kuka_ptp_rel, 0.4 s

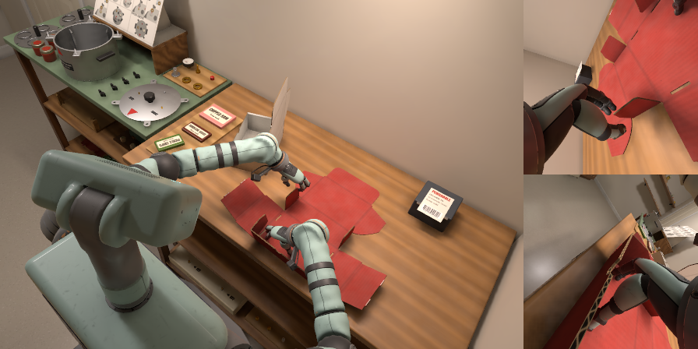R joints 41 17 -42 84 78 -77 -23, 451 26 12, 15 1 -99, 2 100 2, 81, tips 11 -9 104, 17 87 105, 2 86 104. L joints 57 30 -44 63 85 -62 -31, 621 109 74, 29 10 -95, -33 94 0, 29, tips 13 -19 104, 17 -60 105, 3 -61 105. Torso joints 324. Base. Camera -64 -301 1005, 52 41 -75, 65 -76 4

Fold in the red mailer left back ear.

R: PTP_REL {A1 0.03, A2 -0.01, A3 0.02, A4 -0.06, A5 0.04, A6 -0.01, A7 -0.03}
R: SET_thumb({thumb_x 0.9, thumb_y 0.6, thumb_z 0.2})
R: SET_middle({middle_x 1.0, middle_y 0.7, middle_z 1.0})
L: PTP_REL {A1 -0.68, A2 -1.44, A3 0.01, A4 -2.68, A5 -0.47, A6 1.87, A7 -2.77}
L: GRIP(30.4)
L: SET_thumb({thumb_x -1.4, thumb_y 5.8, thumb_z 0.8})
L: SET_index({index_x 0.0, index_y -3.9, index_z 0.0})
L: SET_middle({middle_x 0.0, middle_y -2.1, middle_z -0.2})
